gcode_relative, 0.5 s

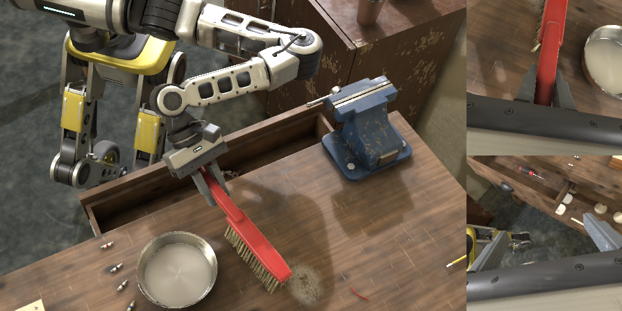R 328 -84 1114, 11 74 -66, 99 -6 10, 110. L 366 447 945, 40 59 -70, 82 -57 -1, 22. Camera 851 630 1862, -53 -17 -83, -32 95 1

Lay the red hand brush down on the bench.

T2 G91 G1 X0.1 Y0.8 Z-12.4 A-0.4 B0.2 C-0.3 S0.0
